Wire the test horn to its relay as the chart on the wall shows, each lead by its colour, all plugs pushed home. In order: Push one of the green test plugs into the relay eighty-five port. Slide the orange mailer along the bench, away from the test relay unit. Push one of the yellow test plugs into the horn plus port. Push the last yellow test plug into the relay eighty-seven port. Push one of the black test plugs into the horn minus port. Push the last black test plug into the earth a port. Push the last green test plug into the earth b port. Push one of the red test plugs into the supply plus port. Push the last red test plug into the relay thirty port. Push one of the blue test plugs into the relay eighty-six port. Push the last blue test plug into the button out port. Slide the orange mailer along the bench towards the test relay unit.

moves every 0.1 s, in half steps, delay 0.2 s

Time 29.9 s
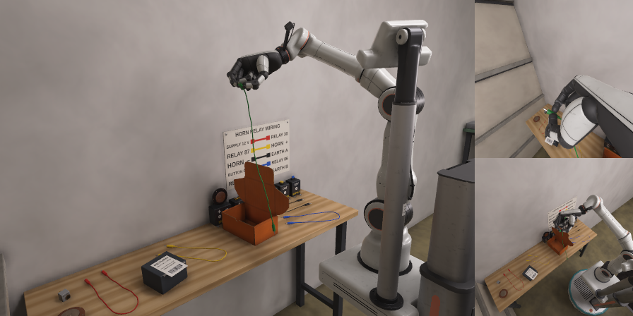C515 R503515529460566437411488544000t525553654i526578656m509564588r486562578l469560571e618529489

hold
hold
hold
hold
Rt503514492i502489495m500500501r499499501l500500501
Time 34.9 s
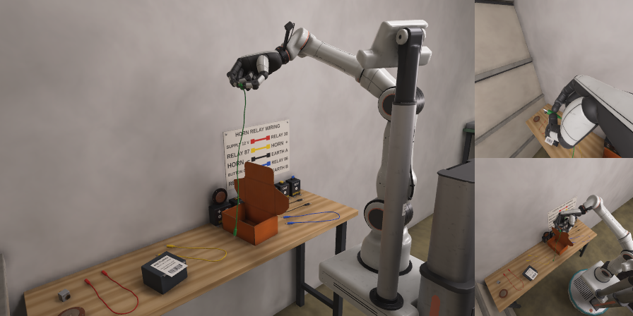C515 R503515529460566437411488544000t525553654i526578657m509564589r485561580l468560572e618529489

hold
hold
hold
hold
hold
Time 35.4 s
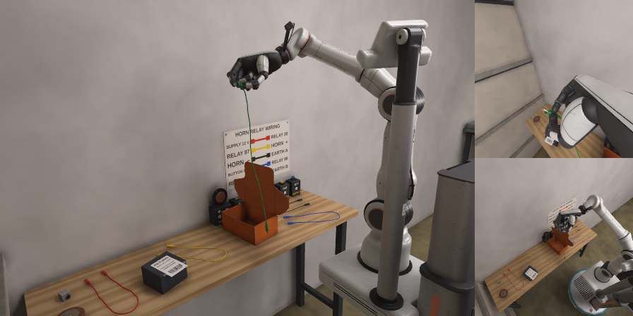C515 R503515529460566437411488544000t525553654i526578657m509564589r485561580l468560572e618529489

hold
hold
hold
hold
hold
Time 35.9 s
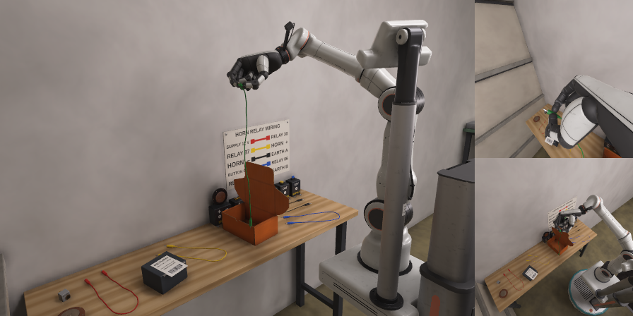C515 R503515529460566437411488544000t525553654i526578657m509564589r485561580l468560572e618529489

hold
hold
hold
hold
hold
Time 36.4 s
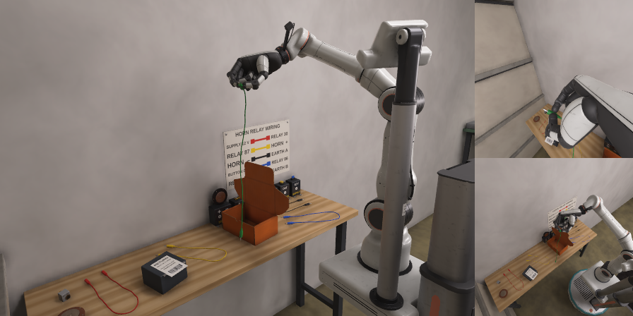C515 R503515529460566437411488544000t525553654i526578657m509564589r485561580l468560572e618529489

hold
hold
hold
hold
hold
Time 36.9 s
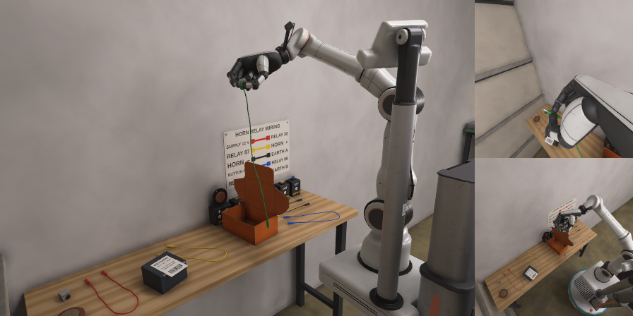C515 R503515529460566437411488544000t525553654i526578657m509564589r485561580l468560572e618529489

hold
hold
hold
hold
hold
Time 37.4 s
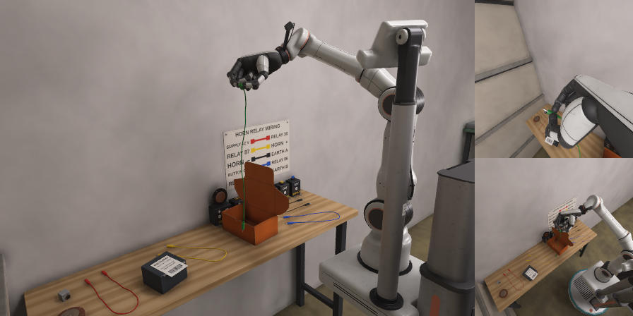C515 R503515529460566437411488544000t525553654i526578657m509564589r485561580l468560572e618529489

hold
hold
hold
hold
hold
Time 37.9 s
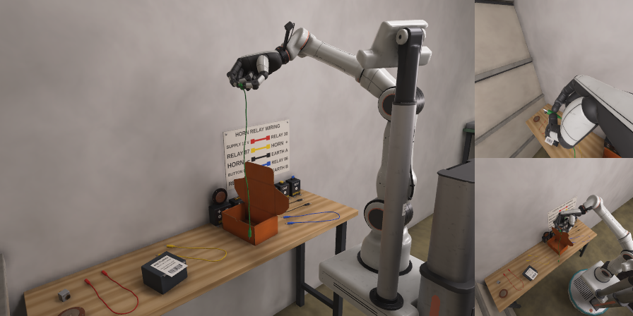C515 R503515529460566437411488544000t525553654i526578657m509564589r485561580l468560572e618529489

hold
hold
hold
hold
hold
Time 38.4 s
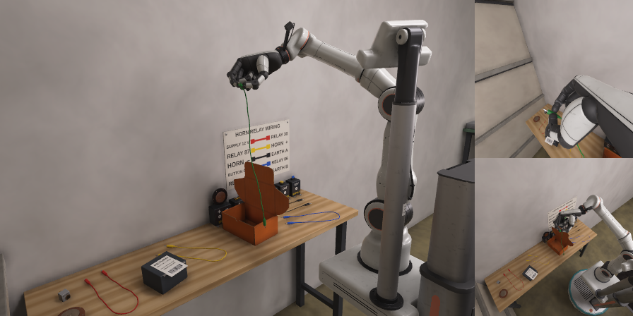C515 R503515529460566437411488544000t525553654i526578657m509564589r485561580l468560572e618529489

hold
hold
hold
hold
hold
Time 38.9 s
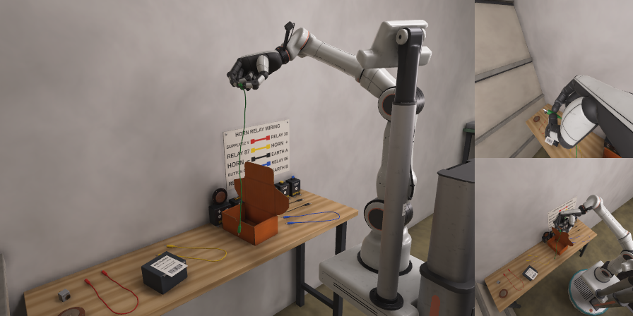C515 R503515529460566437411488544000t525553654i526578657m509564589r485561580l468560572e618529489

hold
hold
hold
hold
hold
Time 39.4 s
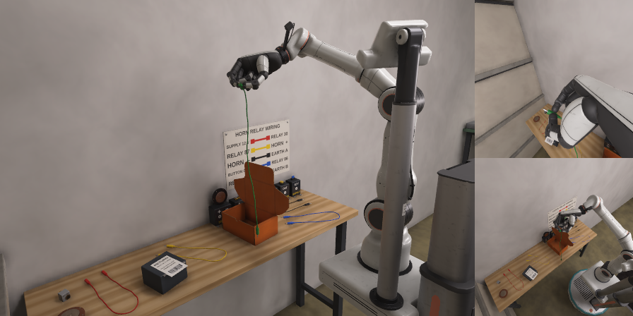C515 R503515529460566437411488544000t525553654i526578657m509564589r485561580l468560572e618529489

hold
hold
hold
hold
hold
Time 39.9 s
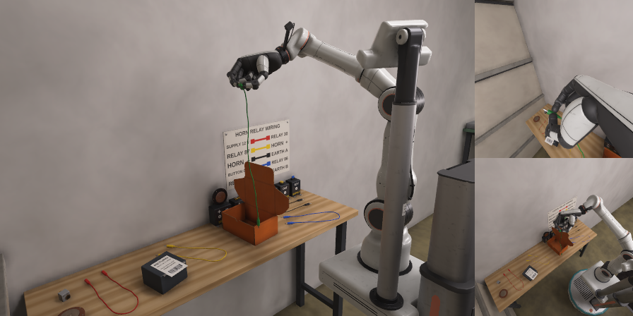C515 R503515529460566437411488544000t525553654i526578657m509564589r485561580l468560572e618529489

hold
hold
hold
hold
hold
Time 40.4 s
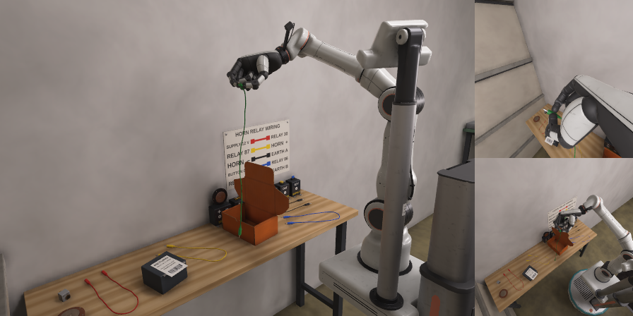C515 R503515529460566437411488544000t525553654i526578657m509564589r485561580l468560572e618529489

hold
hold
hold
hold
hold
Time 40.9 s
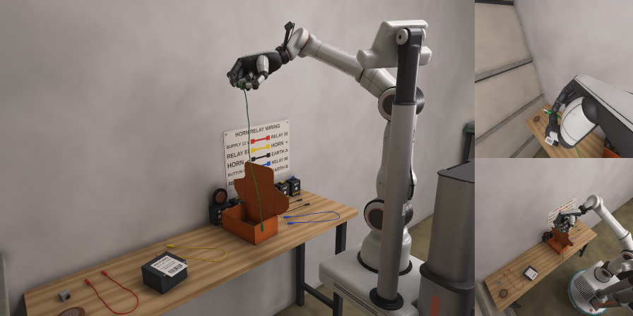C515 R503515529460566437411488544000t525553654i526578657m509564589r485561580l468560572e618529489

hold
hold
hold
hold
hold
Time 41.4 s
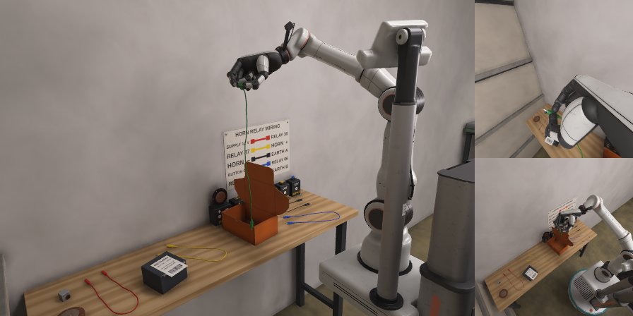C515 R503515529460566437411488544000t525553654i526578657m509564589r485561580l468560572e618529489

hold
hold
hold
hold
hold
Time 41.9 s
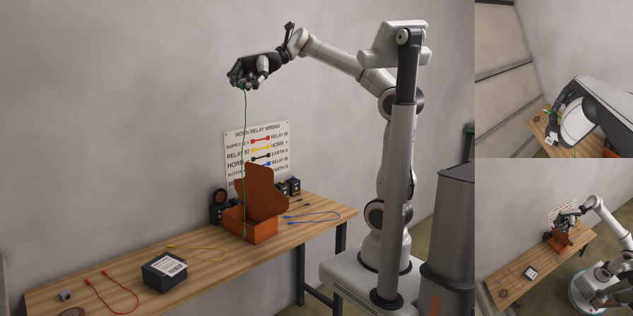C515 R503515529460566437411488544000t525553654i526578657m509564589r485561580l468560572e618529489

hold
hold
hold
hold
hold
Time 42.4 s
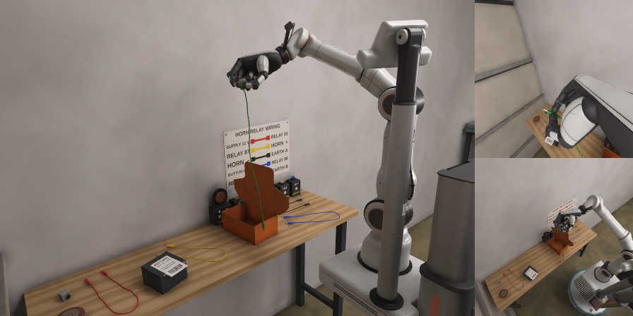C515 R503515529460566437411488544000t525553654i526578657m509564589r485561580l468560572e618529489

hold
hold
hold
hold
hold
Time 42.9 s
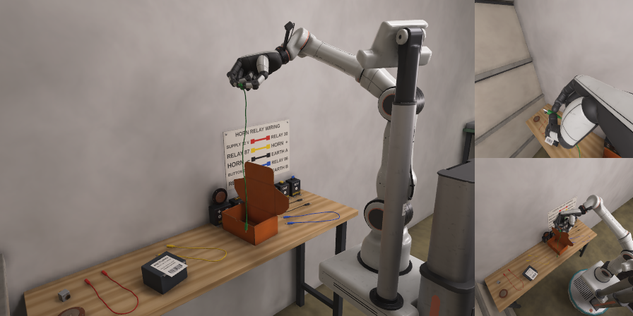C515 R503515529460566437411488544000t525553654i526578657m509564589r485561580l468560572e618529489

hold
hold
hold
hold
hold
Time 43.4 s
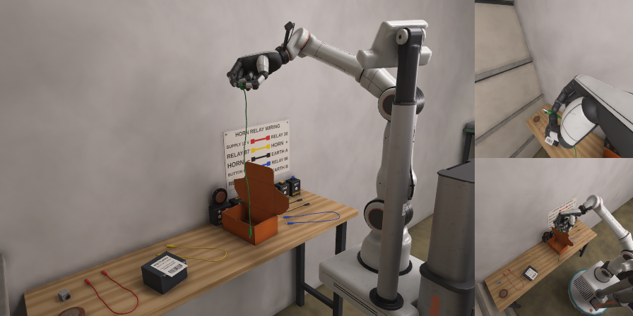C515 R503515529460566437411488544000t525553654i526578657m509564589r485561580l468560572e618529489

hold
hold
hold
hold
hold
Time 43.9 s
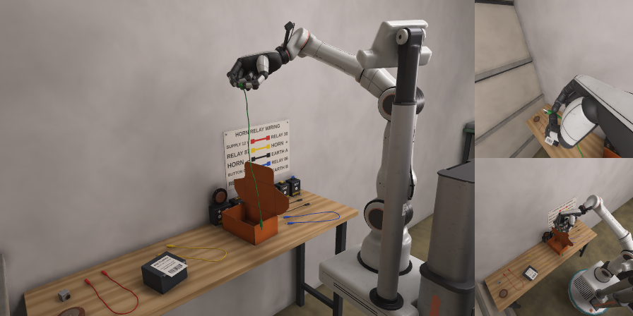C515 R503515529460566437411488544000t525553654i526578657m509564589r485561580l468560572e618529489

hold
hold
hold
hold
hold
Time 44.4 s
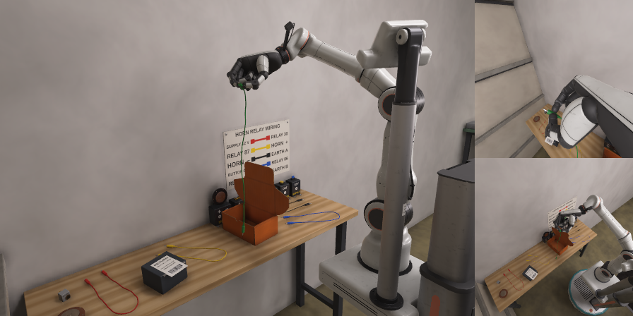C515 R503515529460566437411488544000t525553654i526578657m509564589r485561580l468560572e618529489

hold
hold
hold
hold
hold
